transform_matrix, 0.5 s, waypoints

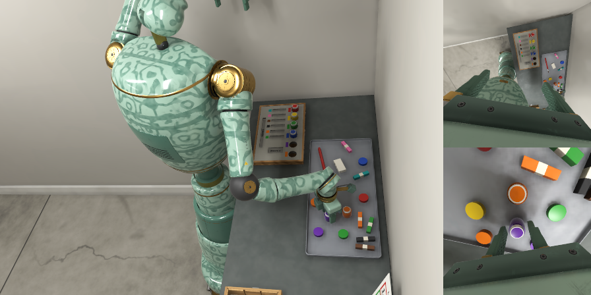R 28 -518 32, 1 1 -100, -61 -79 -1, 44. L 345 -48 637, 0 0 -100, 0 -100 0, 110. Base. Camera -741 -918 1390, 48 51 -72, 53 -82 -23
right matrix: 0.791 -0.612 0.006 0.028 -0.612 -0.791 0.005 -0.518 0.001 -0.008 -1.000 0.032; gripper: 0.044
left matrix: 1.000 0.001 -0.001 0.345 0.001 -1.000 -0.001 -0.048 -0.001 0.001 -1.000 0.637; gripper: 0.110
base: 0.000 0.000 0.000

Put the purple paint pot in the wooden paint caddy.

right matrix: 0.791 -0.612 0.006 0.027 -0.612 -0.791 0.005 -0.518 0.002 -0.008 -1.000 0.033; gripper: 0.022
left matrix: 1.000 0.000 -0.001 0.345 0.000 -1.000 -0.001 -0.048 -0.001 0.001 -1.000 0.637
